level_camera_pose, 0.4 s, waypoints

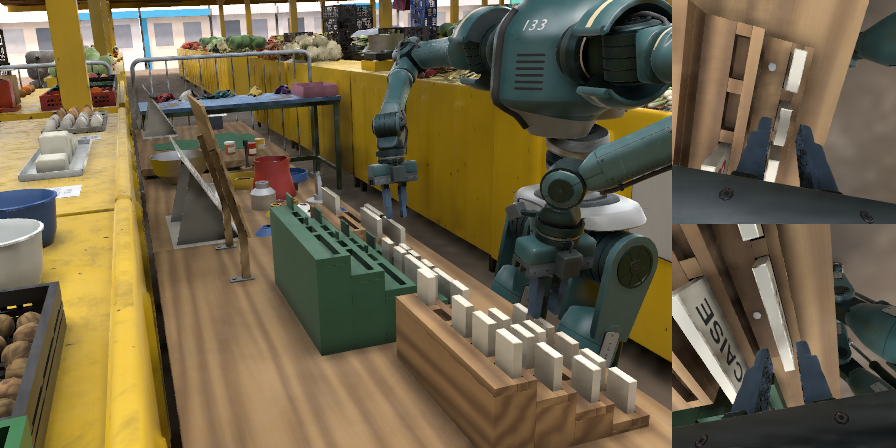R 125 425 1497, 6 98 -17, 95 -1 30, 25. L 306 427 931, -5 99 16, 95 0 31, 25. Base. Camera 516, -1 29 96, 100 5 0
R531606624506598483595499530025 L576607483495599516595500531025 B500500500

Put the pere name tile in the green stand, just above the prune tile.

L576616483495599516595500530020
